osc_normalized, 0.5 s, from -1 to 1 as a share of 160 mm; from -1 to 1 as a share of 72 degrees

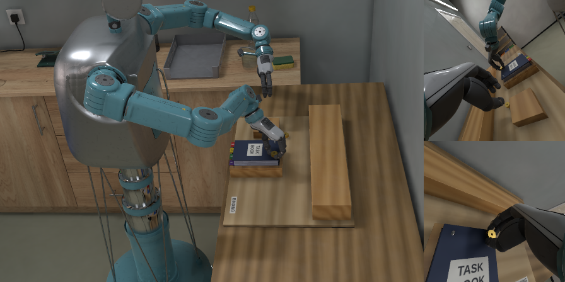R 508 -39 932, 0 1 -100, 84 -54 0, 14, tips 14 31 124, 24 61 125, 6 60 124. L 475 235 1002, 7 -33 -94, -19 92 -34, 21, tips 15 -29 124, 24 -65 126, 6 -65 125. Base. Camera 599 -1634 2138, -15 80 -58, 99 11 -10

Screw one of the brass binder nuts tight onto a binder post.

[-0.003, 0.002, 0.002, 0.004, 0.004, -0.629, 1.00, 0.006, -0.001, 0.000, 0.000, 0.000, 0.000, 0.000, 0.000, 0.000, 0.000, 0.000, 0.000, 0.000, 0.000, 0.000, 0.56, 0.000, 0.000, 0.000, 0.000, 0.000, 0.000, 0.000, 0.000, 0.000, 0.000, 0.000, 0.000]
